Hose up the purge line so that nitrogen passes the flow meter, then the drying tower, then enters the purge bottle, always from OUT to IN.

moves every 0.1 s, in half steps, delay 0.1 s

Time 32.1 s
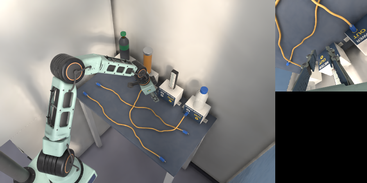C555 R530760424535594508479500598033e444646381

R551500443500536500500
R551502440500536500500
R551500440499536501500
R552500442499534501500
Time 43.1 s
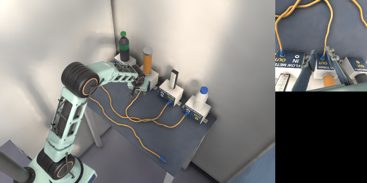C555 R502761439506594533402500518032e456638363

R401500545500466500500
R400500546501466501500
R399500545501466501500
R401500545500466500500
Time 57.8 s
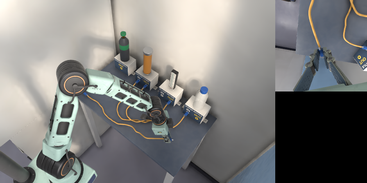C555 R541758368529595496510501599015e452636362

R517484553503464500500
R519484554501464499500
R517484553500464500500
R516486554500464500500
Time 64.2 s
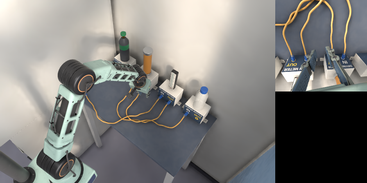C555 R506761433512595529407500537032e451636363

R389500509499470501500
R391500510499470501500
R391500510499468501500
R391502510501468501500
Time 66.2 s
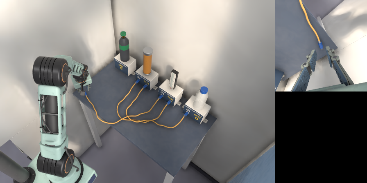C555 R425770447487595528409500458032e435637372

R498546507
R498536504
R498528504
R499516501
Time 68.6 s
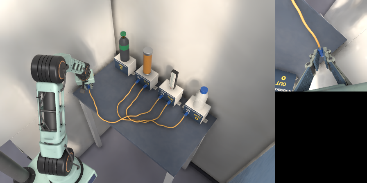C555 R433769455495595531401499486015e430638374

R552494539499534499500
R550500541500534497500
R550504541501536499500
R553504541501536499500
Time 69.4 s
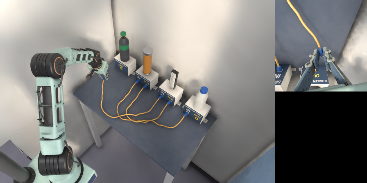C555 R456769473512595528408500539015e423650388

R549508545501536499500e486546541
R547512546501534499500e492550541
R546514545501532499500e495554541
R537514539501524499500e502548534
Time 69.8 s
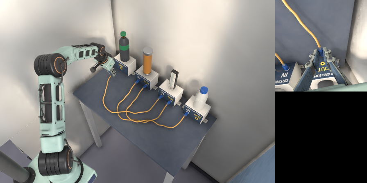C555 R467772483519595524421500561015e421661397

R528512529503512500500e508534523
R515506516e508518511
R504502504500500500500
R500498500500500500500
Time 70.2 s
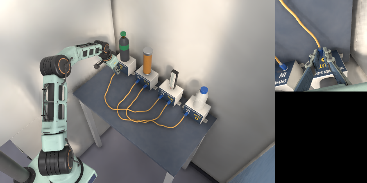C555 R470773487520595523425500566015e422666400

R500500500
hold
R503502506
R505502509501500499500
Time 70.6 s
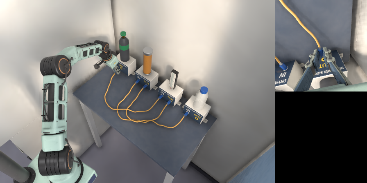C555 R471774487520595524425500566015e423666400

R508502509
R508500509
R508500509
R510500510
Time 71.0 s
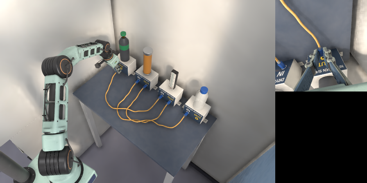C555 R472774489521595524425500566015e424668401

R510500510501500499500
R511498512
R515496516503500497500
R518494519
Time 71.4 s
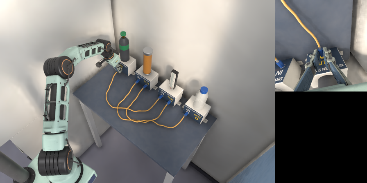C555 R473774490521595523425500566015e425670402

R521494524
R523492527507500496500
R528492532510500493500
R530490535
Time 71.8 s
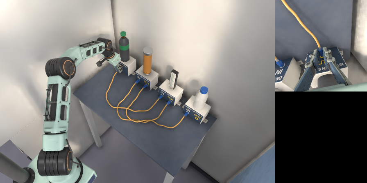C555 R474774491520595522425501566015e426672403

R532490536
R528490532
R515494519
R507498507507500496500
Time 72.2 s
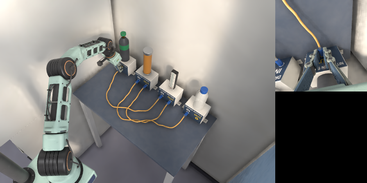C555 R474774491521595523425501566015e426672403

R501500501
R497500497503500500500
hold
hold
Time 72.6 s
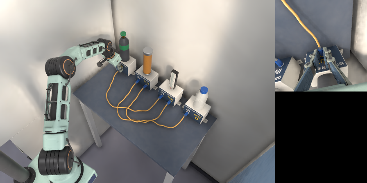C555 R474774491521595524425500566015e426670402

R497500497500500500517
hold
hold
hold
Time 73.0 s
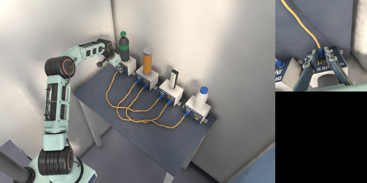C555 R474774491521595524425500566032e425670402

hold
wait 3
R496480493
R488456484
R485434473
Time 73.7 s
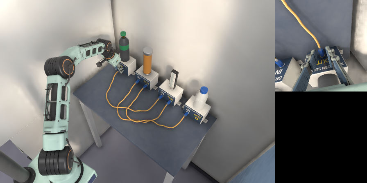C555 R473771490521595524425500566032e424666400

R487426463
R497426450
R507430438
R518438430
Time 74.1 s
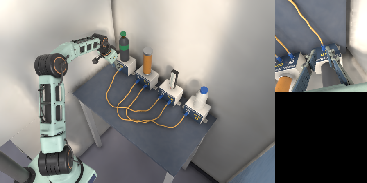C555 R471756481521595525425499566032e422651389

R526448426
R528452423
R530452421
R528454426
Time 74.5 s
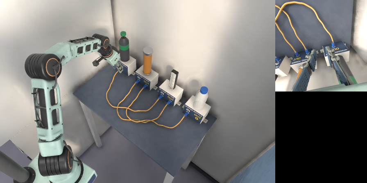C555 R477744464521595525425499566032e423639375

R525458431
R520466445
R515476461
R509488480
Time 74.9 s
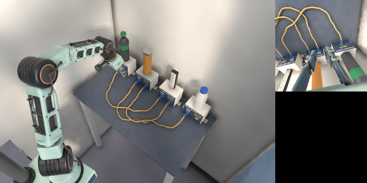C555 R481735451521595525425499566032e425632364

hold
R500500500
hold
R500500500
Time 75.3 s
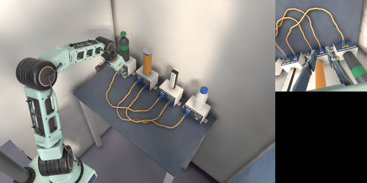C555 R482734449521595524425500566032e425632364

hold
hold
hold
hold
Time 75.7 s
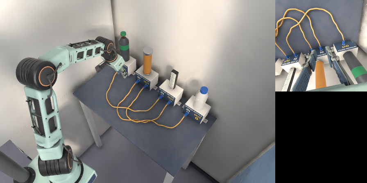C555 R482734449521595524425500566032e425632364

hold
hold
hold
hold
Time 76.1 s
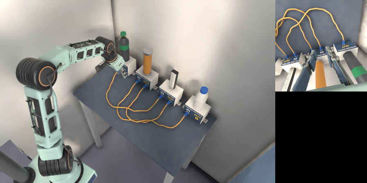C555 R482734449521595524425500566032e425632364

done
